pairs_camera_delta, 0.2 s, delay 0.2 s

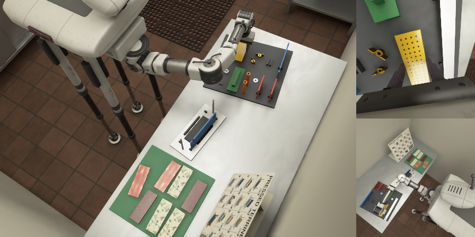R 332 -369 1691, 10 44 89, -92 -31 26, 52. Base. Camera 1416, -9 -44 -89

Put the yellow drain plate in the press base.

position x=-53 y=+53 z=-40 rotation rx=+0.2 ry=+1.3 rz=+2.4 grip=-3 | base forward=+0 left=+0 turn_left=+0.0
